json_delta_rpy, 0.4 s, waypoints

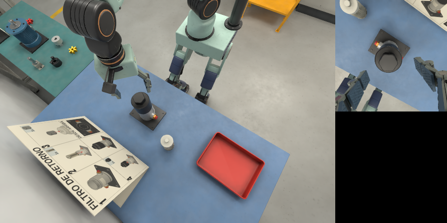R 533 -21 241, 1 -1 -100, 68 -73 1, 96. Camera 673 250 721, -26 -24 -93, -52 85 -8

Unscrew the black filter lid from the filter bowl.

{"arm": {"position": {"x": -2.4, "y": 6.2, "z": -80.9}, "rotation": {"roll": 0.6, "pitch": -0.1, "yaw": 0.0}}}
